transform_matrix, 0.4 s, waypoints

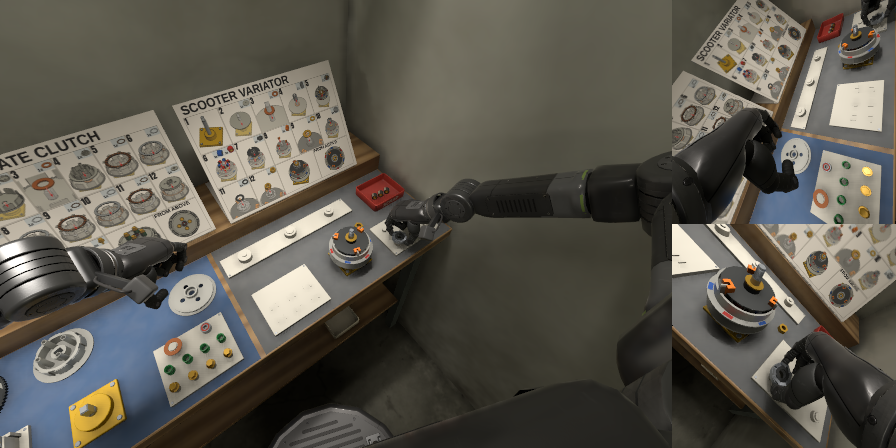R 487 -308 38, 0 0 -100, 83 56 0, 19, tips 15 23 124, 15 71 125, 6 43 72, -10 40 64, -21 39 57. L 398 195 182, 0 0 -100, -90 44 0, 23, tips 16 -21 106, 17 -73 107, 6 -44 74, -10 -40 66, -21 -39 59. Base. Head -15 50. Camera 67 -20 664, 62 -17 -77, -26 -97 0
right matrix: -0.560 0.828 0.002 0.487 0.828 0.560 -0.002 -0.308 -0.003 0.000 -1.000 0.038; gripper: 0.019; thumb: 0.015 0.023 0.124; index: 0.015 0.071 0.125; middle: 0.006 0.043 0.072; ring: -0.010 0.040 0.064; little: -0.021 0.039 0.057
left matrix: -0.436 -0.900 0.000 0.398 -0.900 0.436 0.000 0.195 0.000 0.000 -1.000 0.182; gripper: 0.023; thumb: 0.016 -0.021 0.106; index: 0.017 -0.073 0.107; middle: 0.006 -0.044 0.074; ring: -0.010 -0.040 0.066; little: -0.021 -0.039 0.059
base: 0.000 0.000 0.000
head: -0.262 0.872

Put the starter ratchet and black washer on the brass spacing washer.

right matrix: -0.556 0.831 -0.003 0.487 0.831 0.556 0.001 -0.305 0.002 -0.002 -1.000 0.109; gripper: 0.004; thumb: 0.016 0.036 0.121; index: 0.017 0.058 0.122; middle: 0.006 0.044 0.067; ring: -0.010 0.040 0.059; little: -0.020 0.040 0.055
left matrix: -0.442 -0.897 0.003 0.398 -0.897 0.442 -0.001 0.195 0.000 -0.004 -1.000 0.182; gripper: 0.024; thumb: 0.016 -0.020 0.106; index: 0.016 -0.073 0.108; middle: 0.006 -0.044 0.075; ring: -0.010 -0.041 0.066
head: -0.262 0.871
